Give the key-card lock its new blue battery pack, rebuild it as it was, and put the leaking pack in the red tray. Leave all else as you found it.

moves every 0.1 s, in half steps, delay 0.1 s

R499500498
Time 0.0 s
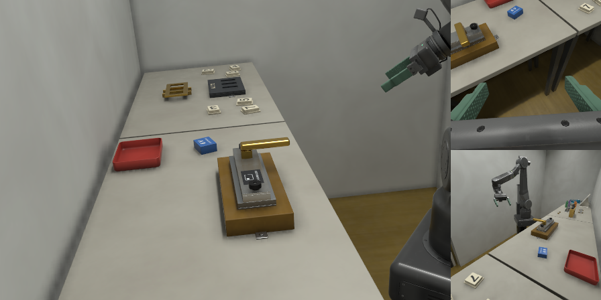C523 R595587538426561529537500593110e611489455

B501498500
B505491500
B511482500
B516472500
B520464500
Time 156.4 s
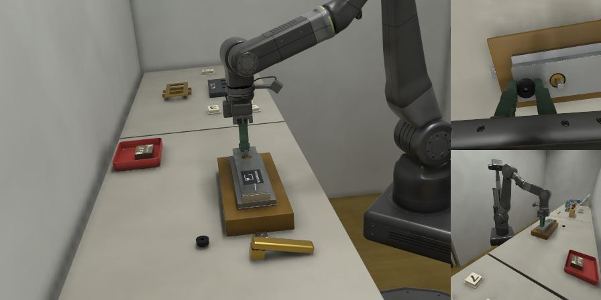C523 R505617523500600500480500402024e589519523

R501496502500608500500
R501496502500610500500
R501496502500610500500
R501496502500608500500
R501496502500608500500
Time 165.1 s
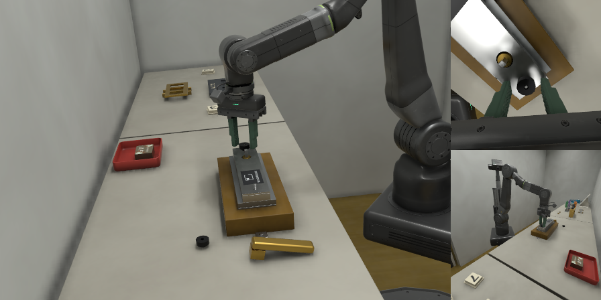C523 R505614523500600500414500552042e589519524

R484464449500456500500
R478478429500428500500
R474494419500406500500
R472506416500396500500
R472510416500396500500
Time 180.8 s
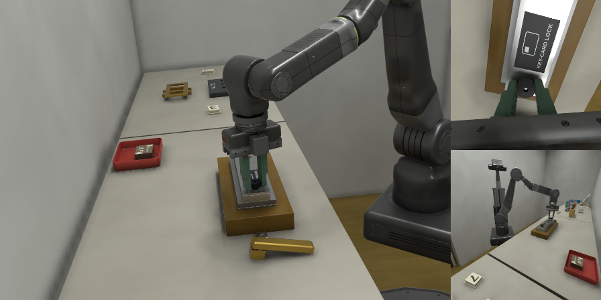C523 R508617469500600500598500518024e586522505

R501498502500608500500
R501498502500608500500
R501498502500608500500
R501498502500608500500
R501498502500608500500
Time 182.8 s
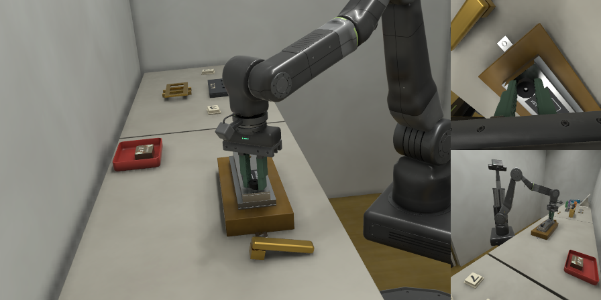C523 R508617469500600500421500562024e586522505

R501498502500516500500
hold
hold
hold
R501500502500494500500
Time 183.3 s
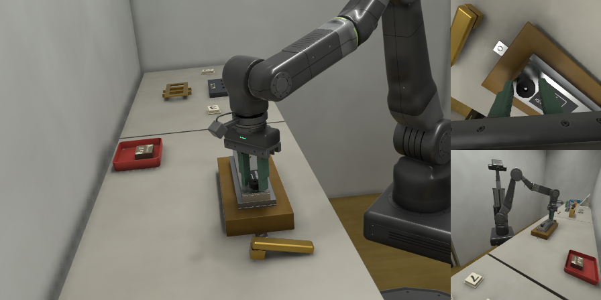C523 R508617469500600500426500567035e586522505

R501500502500468500500
R501498502500438500500
R501498502500414500500
R503498501500398500500
R503500501500392500500
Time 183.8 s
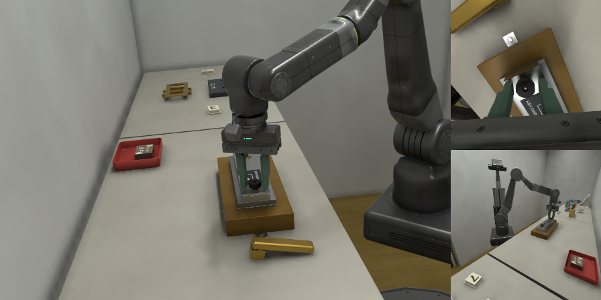C523 R508617469500600500401500511035e586522505

R501500502500392500500
R501498502500394500500
R501498502500394500500
R501498502500392500500
R501500502499392498500
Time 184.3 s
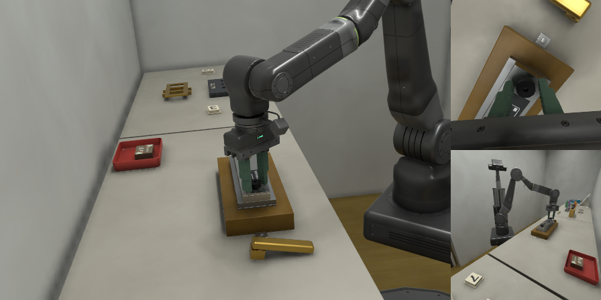C523 R508617469500600500439500421035e586522505

R501500502500392500500
R501498502500392500500
R501498502500392500500
R501500502500392500500
R501500502500392500500
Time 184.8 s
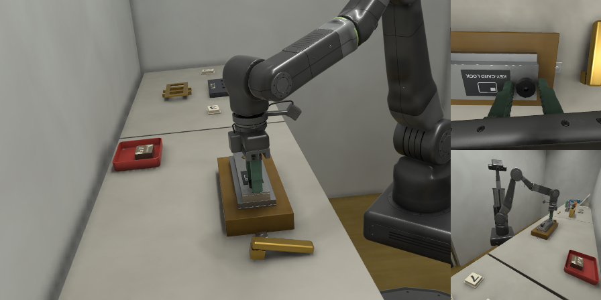C523 R508617469500600500537500407035e586522505

R501498502500394500500
R501498502500394500500
R501498502500392500500
R501498502500392500500
R501500502500392500500
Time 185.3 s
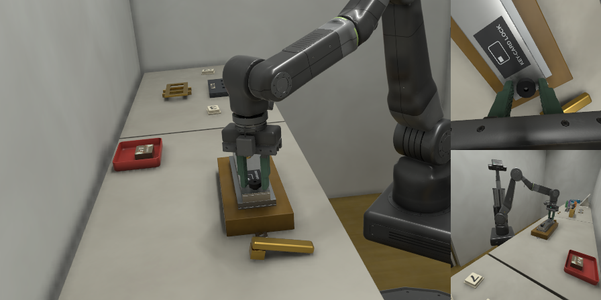C523 R508617469500600500598500483035e586522505

R501500502500392500500
R501498502500392500500
R501498502500392500500
R503500501500394500500
R503500501498394501500
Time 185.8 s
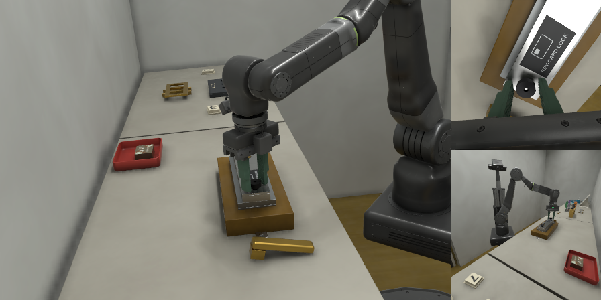C523 R508617469500600500566500575035e586522505

R501498502498394501500
R501498502500406500500
R500498500500424500500
R501498502500456500500
R501500502500484500500
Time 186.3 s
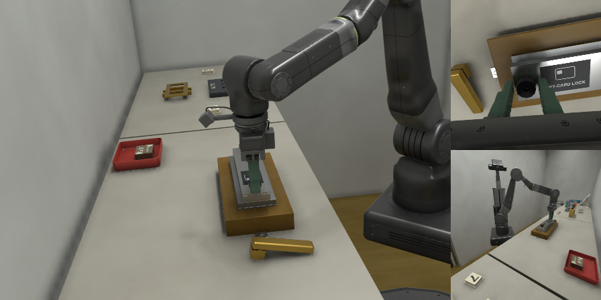C523 R508617469500600500496500600035e586522505

R501500502
R501498502500500500465
R501498502
hold
hold
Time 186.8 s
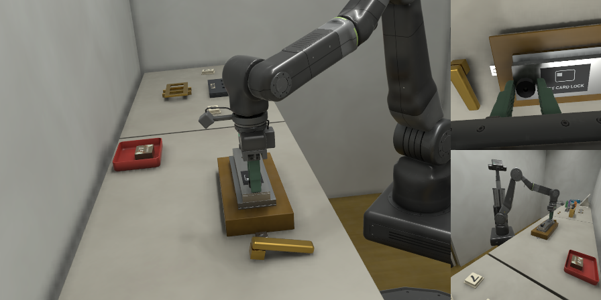C523 R508617469500600500494500600025e586522505

hold
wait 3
R501500502500532500500
R501500502500566500500
R501500502500590500500
R501500502500602500500
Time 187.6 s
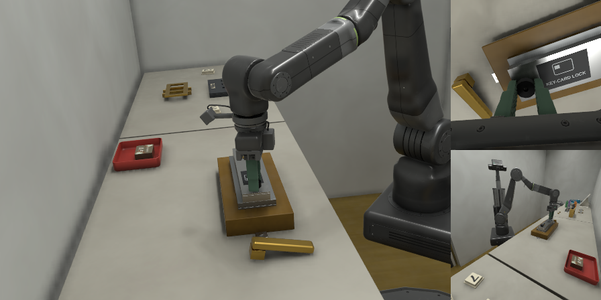C523 R508617469500600500537500593024e586522505

R501500502500606500500
R501500502500608500500
R501500502500608500500
R501500502500608500500
R501500502500608500500
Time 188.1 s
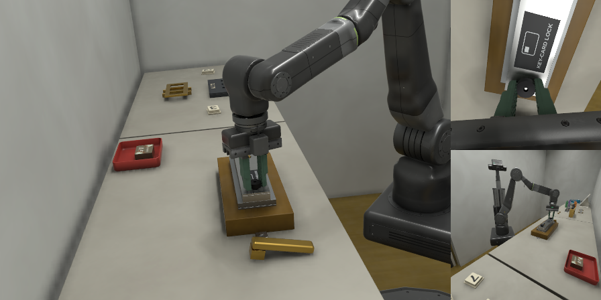C523 R508617469500600500598500517024e586522505

R501500502500608500500
R501500502500608500500
R501500502500606500500
R501500502500606500500
R501500502500608500500
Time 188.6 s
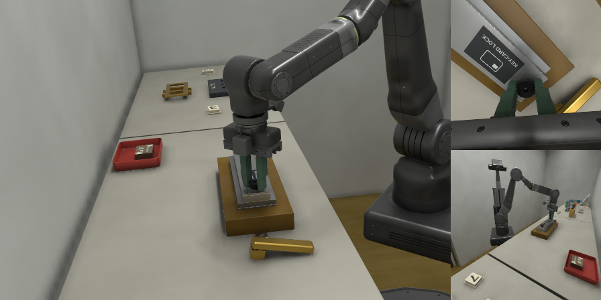C523 R508617469500600500566500425024e586522505

R501500502500608500500
R501500502500608500500
R501500502500608500500
R501500502500608500500
R501500502500608500500
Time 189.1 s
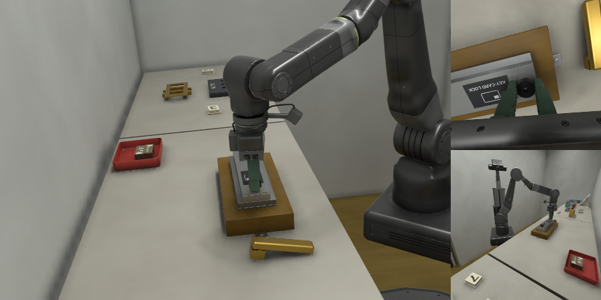C523 R508617469500600500470500405024e586522505

R501500502500608500500
R501500502500608500500
R501500502500608500500
R501500502500608500500
R501500502500608500500
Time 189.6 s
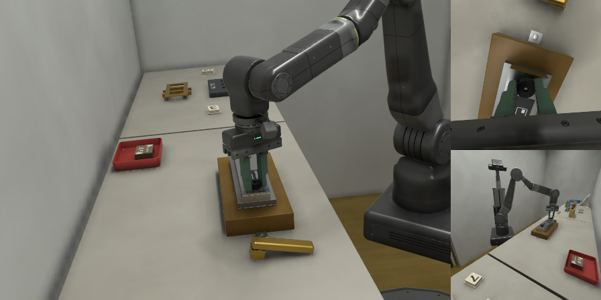C523 R508617469500600500403500476024e586522505

R501500502500608500500
R501500502500606500500
R501500502500594500500
R501500502500576500511
R501500502500544500500
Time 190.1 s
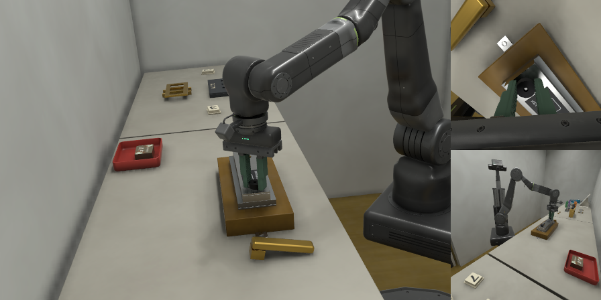C523 R508617469500600500421500562024e586523505

hold
R501500502500502500500
hold
hold
R501498502500494500500
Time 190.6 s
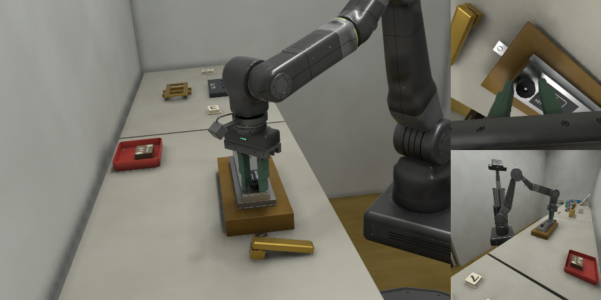C523 R508617469500600500426500567035e586523505

R501498502500468500500
R501498502500438500500
R501498502500414500500
R501498502500398500500
R501500502499392498500
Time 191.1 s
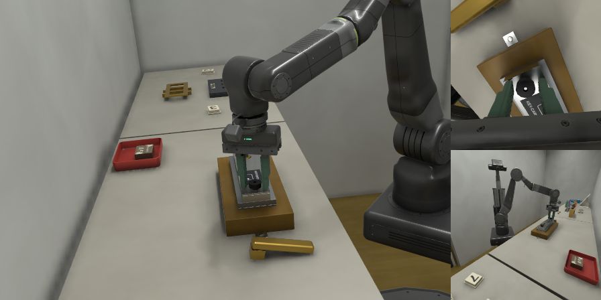C523 R508617469500600501401500511035e586523505

R503500501499392498500
R501498502500392500500
R501498502500392500500
R501500502500392500500
R501500502500390500500
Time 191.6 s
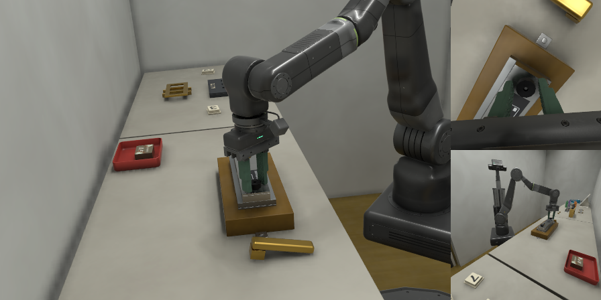C523 R508617469500600501440501420035e586523505

R501498502500390500500
R501498502500392500500
R501498502500392500500
R501500502499392498500
R501500502499392498500
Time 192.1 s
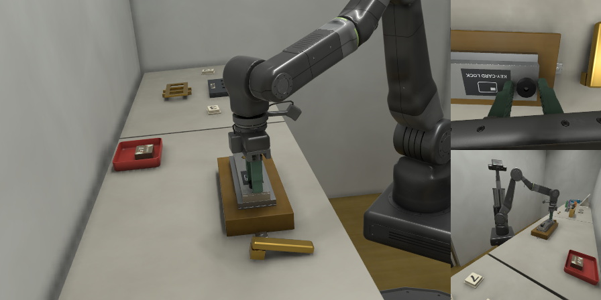C523 R508617469500600500538500408035e586523505

R501498502500392500500
R503498501500392500500
R503500501500392500500
R501500502500392500500
R501498502498392501500
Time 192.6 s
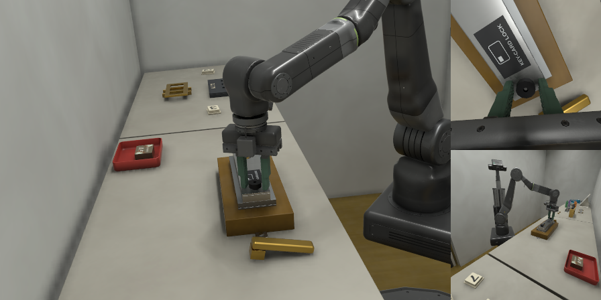C523 R508617469500600500599500485035e586522505

R500498500498392501500
R501498502500394500500
R501498502500404500500
R501500502500422500500
R501500502500456500500
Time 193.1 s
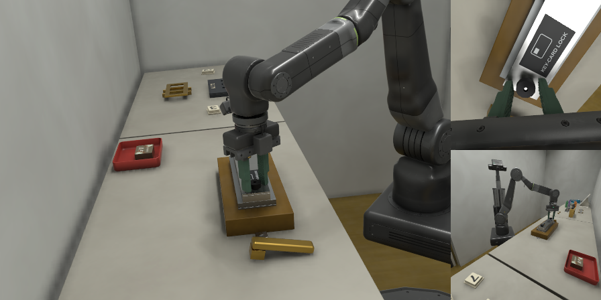C523 R508617469500600500572500570035e586522505

R501498502500486500500
R501498502
R501498502500500500465
hold
hold
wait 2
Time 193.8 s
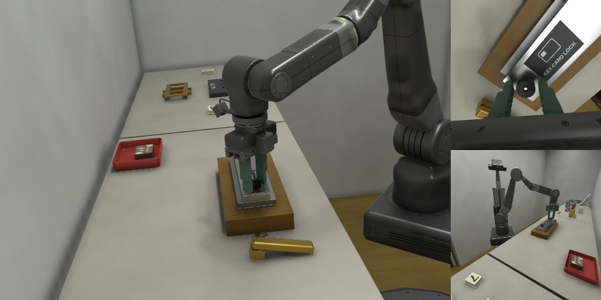C523 R508617469500600500567500574029e586522505

hold
hold
hold
R501500502500532500500
R501500502500566500500
R501500502500588500500
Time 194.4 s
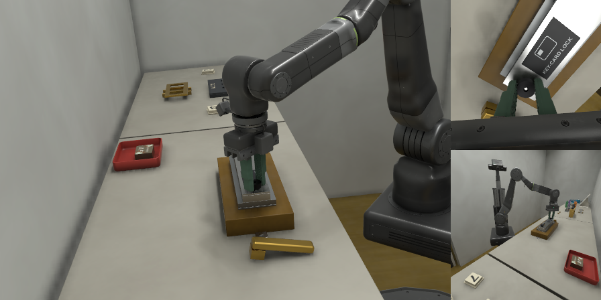C523 R508617469500600500583500556024e586522505

R501500502501602502500
R501500502501608502500
R501500502500608500500
R501500502500608500500
R501500502500610500500
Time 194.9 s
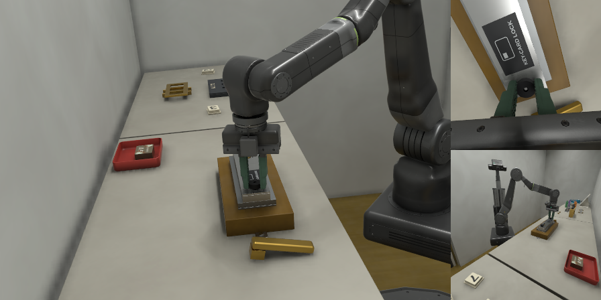C523 R508617469500600500592500460024e586522505

R501500502500610500500
R501500502500608500500
R501500502500608500500
R501500502500608500500
R501500502500608500500
